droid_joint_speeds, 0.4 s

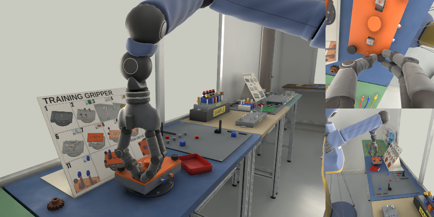R joints 114 -6 -110 106 -61 18 9, 546 256 79, -3 0 -100, -97 -25 3, 10, tips 0 -17 176, 15 15 177, -15 16 178. Torso joints 663. Base. Camera 185 646 342, 59 -79 -19, -80 -60 -1

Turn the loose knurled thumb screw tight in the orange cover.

[-0.19, 0.09, 0.18, 0.01, -0.22, -0.13, 1.76, 1.00, 0.000, 0.000, 0.000, 0.000, 0.000, 0.000, 0.000, 0.000, 0.000, 0.000, 0.000, 0.000, 0.000]
